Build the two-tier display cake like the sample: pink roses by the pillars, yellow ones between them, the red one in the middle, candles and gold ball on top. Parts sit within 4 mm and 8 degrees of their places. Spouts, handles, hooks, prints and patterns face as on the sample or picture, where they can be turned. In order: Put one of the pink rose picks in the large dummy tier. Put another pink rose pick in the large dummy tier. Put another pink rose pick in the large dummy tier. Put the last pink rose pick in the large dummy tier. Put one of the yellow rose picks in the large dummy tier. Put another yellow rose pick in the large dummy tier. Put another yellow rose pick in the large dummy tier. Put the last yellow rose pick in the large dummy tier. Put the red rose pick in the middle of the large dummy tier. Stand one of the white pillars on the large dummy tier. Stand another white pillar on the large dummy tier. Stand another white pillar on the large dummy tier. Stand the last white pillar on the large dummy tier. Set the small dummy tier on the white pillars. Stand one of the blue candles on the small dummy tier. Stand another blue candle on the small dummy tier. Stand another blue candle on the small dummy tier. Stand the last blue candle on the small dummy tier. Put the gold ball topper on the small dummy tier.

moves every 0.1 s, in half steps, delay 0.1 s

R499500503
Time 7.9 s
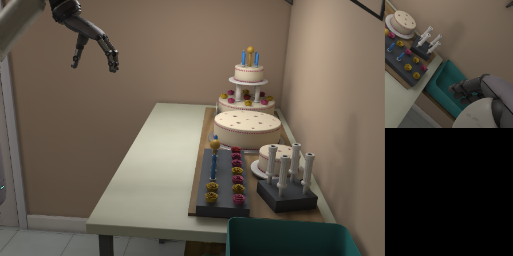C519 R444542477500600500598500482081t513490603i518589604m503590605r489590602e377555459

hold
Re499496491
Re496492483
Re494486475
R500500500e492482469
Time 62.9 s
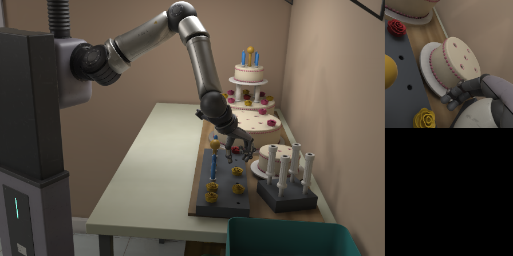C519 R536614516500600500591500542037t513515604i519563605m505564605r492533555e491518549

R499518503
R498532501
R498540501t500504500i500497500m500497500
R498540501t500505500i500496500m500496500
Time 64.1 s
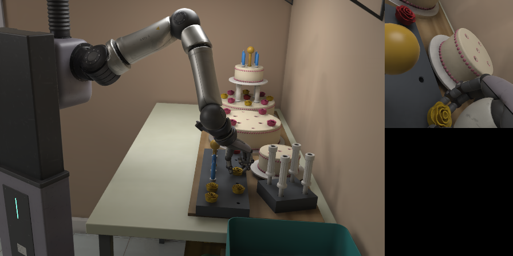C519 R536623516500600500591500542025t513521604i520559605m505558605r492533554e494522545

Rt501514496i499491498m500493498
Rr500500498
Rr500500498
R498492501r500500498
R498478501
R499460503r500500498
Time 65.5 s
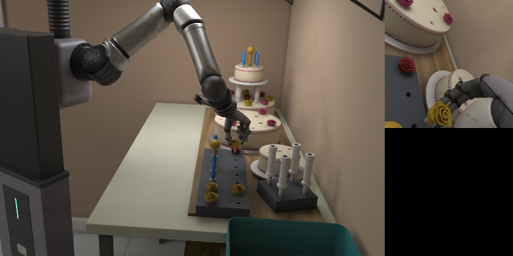C519 R535604537500600500584500555025t513521604i520558605m505558605r492535548e482508564

R485466644500466500500t502520494i499489497m500491497r499501499e448476571
R485468644500466500500t501518495i499490497m500492497e450484570
R485470644500468500500t501514496i499492498m500493498e450488567
R486474646501468502500e450492560
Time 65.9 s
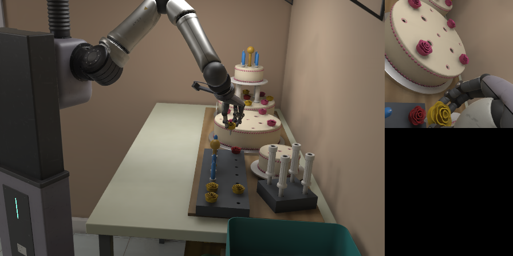C519 R533599560500600499572500570025t513521604i520558605m505558605r491536547e474505576

R486476646501466502500e454498558
R485478644500466500500m500494498
R485482644500466500500
R485492637502470499500
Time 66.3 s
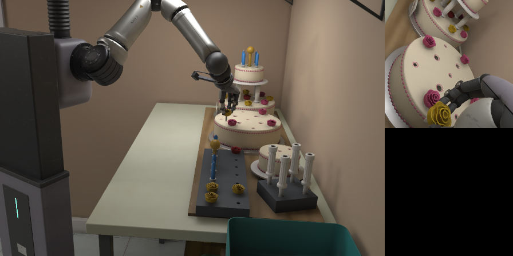C519 R531595584500600499557501582025t513521604i520558605m505558605r491536547e466505585

R487504622502472499500
R489518595502478499500e497524533
R494530561
R494530532
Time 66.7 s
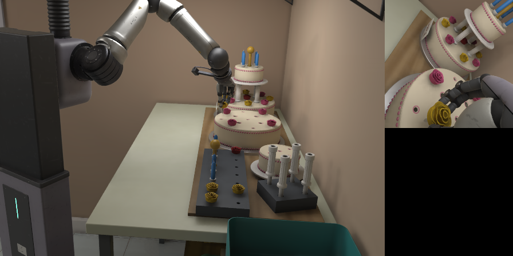C519 R530596603500600499544501590025t513521604i520558605m505558605r491536547e464508591

hold
hold
hold
hold
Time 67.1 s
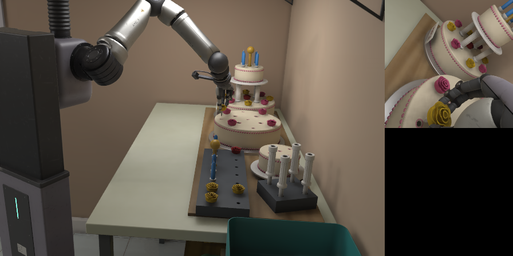C519 R530600606500600500543500590025t513521604i520558605m505558605r491536547e465509592

hold
Rt502515496
hold
hold
R499498498
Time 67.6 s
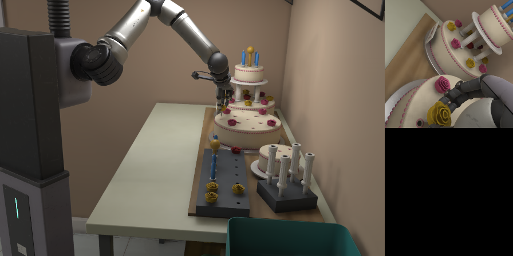C519 R530600606500600500543500590025t513521604i520558605m505558605r491536547e465509592

hold
hold
R496508498
R495518496
R496524498
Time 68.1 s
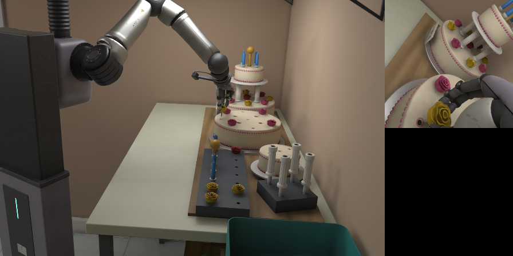C519 R529601605500600500543500590025t513521604i520558605m505558605r491536547e466509591

R499526498
R498528501
R497532499
R497532499
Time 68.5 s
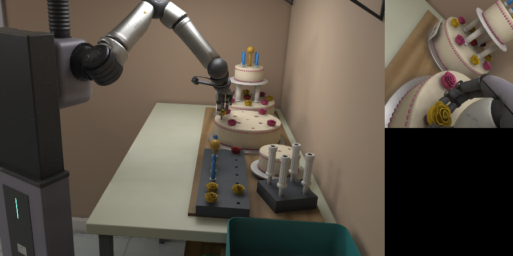C519 R529605605500600500543500590025t514521604i520558605m505558605r491536547e469511591

R499528498t502517496i498491498m499493498
R499520498t502519494i498490497m499492497
R497510499t502521494i498488497m500491497
hold
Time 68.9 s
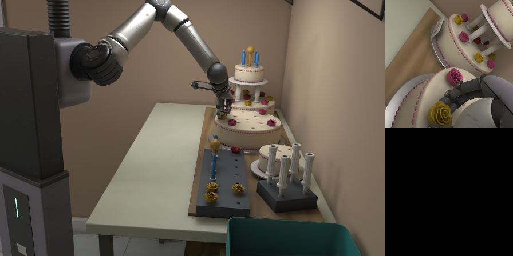C519 R529608605501600500543500590024t514521604i519558605m505557604r491536547e470513591

hold
Rt501511498i499494499m500495499
R497504499t500500499i500500499m499500500
R497502499t500499500i500502500m499501500
R497500499t500498500i500503500m500503500
R497496499t500497500i500504500m500504500
R497490499t500497500
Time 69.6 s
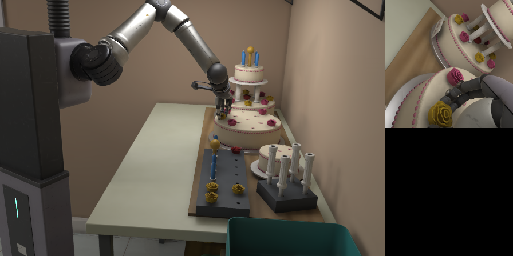C519 R530608605500600500543500590029t514519604i519561605m505560604r491536547e470513591

R497476499t500497500r500499502
R497462495t499498500m500502500r500498505e484486501
R499452472500506500500r501498506
R501448442500512500500m501501501r501499505
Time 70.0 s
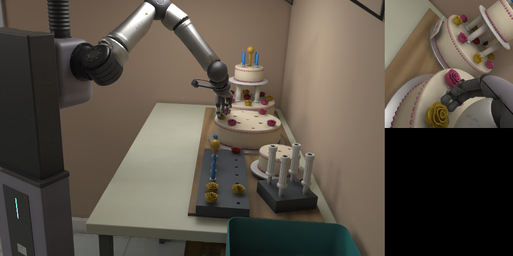C519 R529605604500600500543500590035t513516604i520564605m505563604r491534550e468510591

R503458408500520500500r500500504
R505472381500526500500t500499500
R504484365500530500500e518480453
R504492360500530500500r500500501e524488452
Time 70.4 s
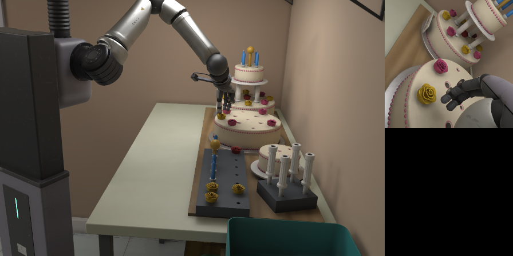C519 R530599590500600500553500585036t513515604i520564605m506564605r491534555e468505585

R503498359500530500500e528492451
R504500360498532501500
R503502359498532501500
R503502359498532501500
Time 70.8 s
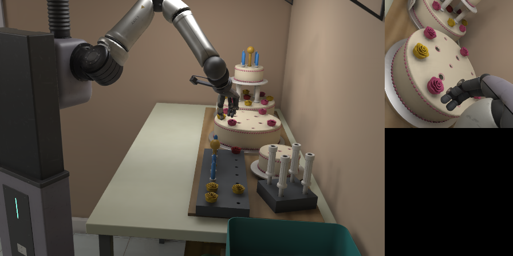C519 R531598566500600500567500574036t513515604i520564605m506564605r491534556e473504576

R503504359500532500500e540508439
R504504358500532500500
R505506359500532500500
R505506359498530501500
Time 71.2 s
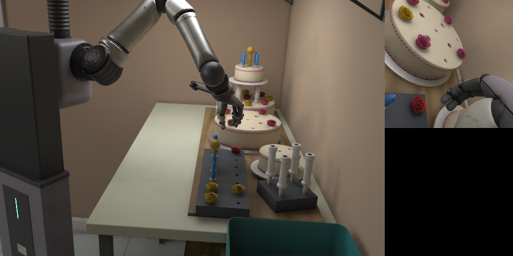C519 R532599543500600500579500561036t513515604i520564605m506564605r491534556e479506565

R503508359497532499500
R504510360497532499500e539530430
R504514360499532498500e538536429
R505516359500530500500e538542426
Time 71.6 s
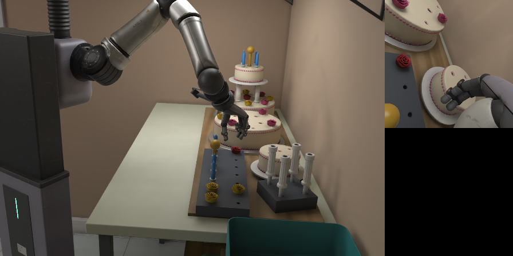C519 R533600520500600500589500546036t513515604i520564605m506564605r491534556e485510554

R505522362500530500500
R504528367498530501500
R502542387497526499500
R501550412497520499500
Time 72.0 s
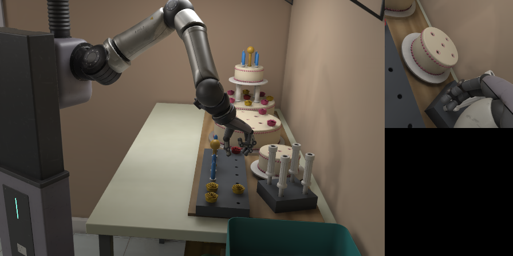C519 R534604497499600500595501530036t513515604i520564605m506564605r491534556e491518541

R500550443499514498500
R501544471
R500528488
R499514498
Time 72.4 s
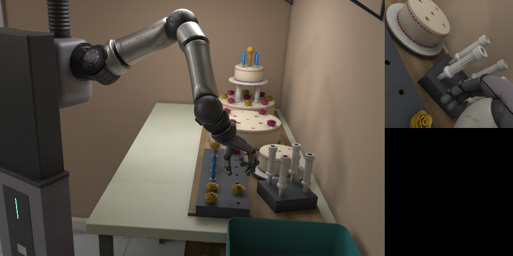C519 R534612488500600500597500523036t513515604i520564605m506564605r491534556e492523534

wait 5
R499500503
hold
hold
R499498503
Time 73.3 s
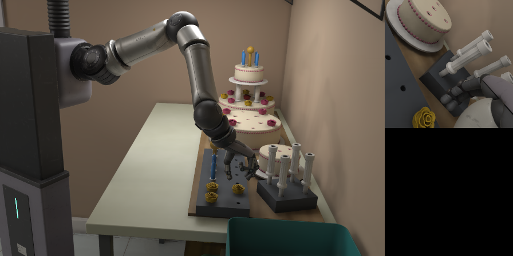C519 R534614488500600500597500523036t513515604i520564605m506564605r491534556e492524534

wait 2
R498508504
R498518504
R498532504
R499540503t500504501i500497501m500495500
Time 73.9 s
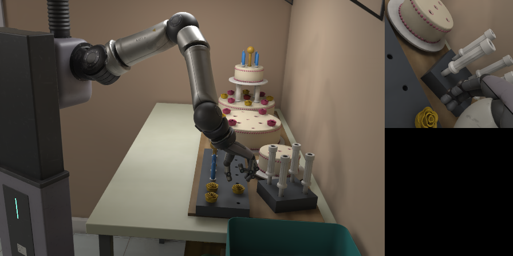C519 R534616488500600500597500523036t513515604i520564605m506564605r491534556e493525533

R499538503i500496501
R498532501t500505500i500496500m500495500
R498518501t500505500i500494500m500494500
Rt500501500i500494500m500499500
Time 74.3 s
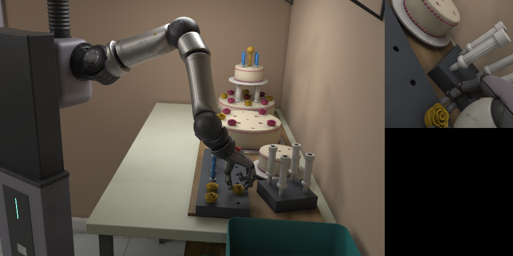C519 R534622488500600500597500523028t513519605i520559605m506558605r491534556e493527531

Ri500499500
Rt500510498i500497499m500496499r500500499
Rt501519495i499493498m499492497r500500497
Rt502524492i499490497m499489496
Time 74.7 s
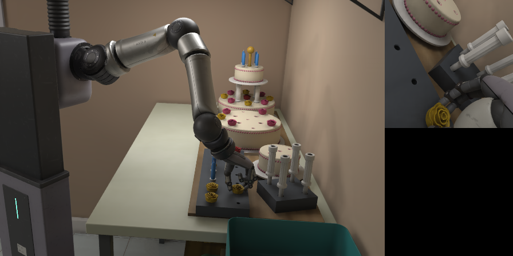C519 R534622488500600500597500523025t513520605i520557605m505558605r491534554e493528530

hold
Rt502523493i499489497m500488496r500500498
Rt502522493r500500498
Rr500500498
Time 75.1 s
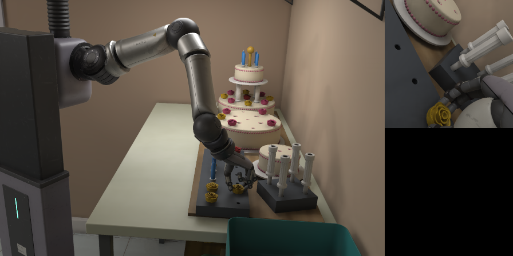C519 R534622488500600500597500523024t513521604i520557605m505557605r491534551e493528530

R499494503
R499482503i498489497r500500498
R500466504
R499450510500498500500t501516496i498492498m500492498r500501498
R500444531500496500500r500501498
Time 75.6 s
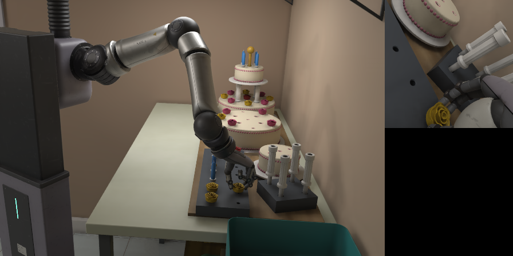C519 R534619488500600500597500523024t513521604i520557605m505557605r491534549e493525532

R506444565500492500500
R510452598500486500500m500491497r500501499
R513460622498482501500
R514466633500480500500t501518495r500501499e479456579
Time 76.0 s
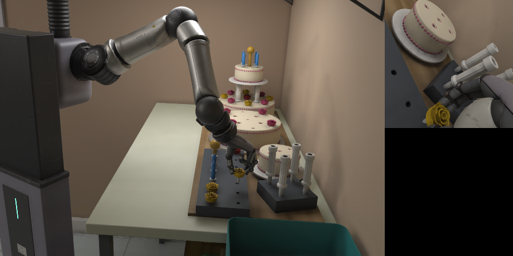C519 R535611499500600500596500527025t513520605i520557605m505557605r491535547e490517542

R515470640500480500500t501520494i499490497m500490496
R515472640501480502500t502522493i499489497m500489496
R515474640501480502500t502523493
R515476640500480500500
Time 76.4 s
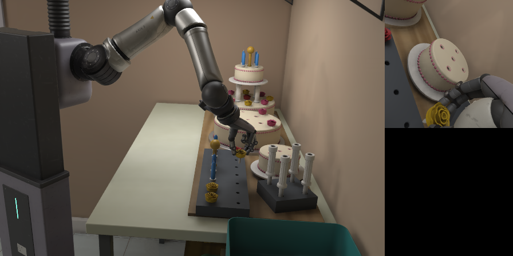C519 R538606521500600500592500538024t513520604i520557605m506557605r491536547e486511555

R515476640500482500500t501520494i498491497m499490496
R513476641500482500500t501517495i498492498m499491497e468484570
R513476641500480500500m499492497e468488570
R513478641502480499500m500492497e469494567
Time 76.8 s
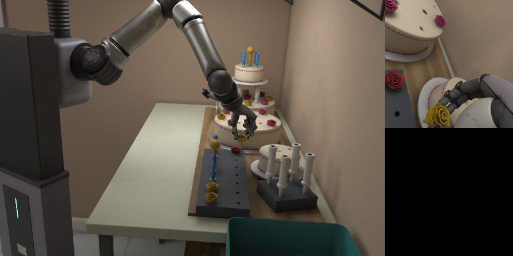C519 R541602543500600499588501548025t513520605i520557605m505557605r491536547e481507566

R515480640502480499500
R515480640502480499500t501516496
R515478640500480500500
R515480640500480500500
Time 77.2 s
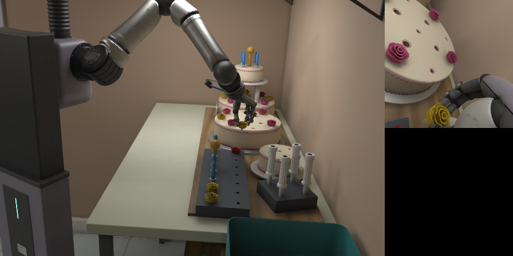C519 R544599566500600500582500557025t513520605i519557605m505557605r491536547e476507576

R515480640500480500500e477516557
R515482640500480500500e480522558
R513482641500480500500e483526556
R515482642502480499500e488530552
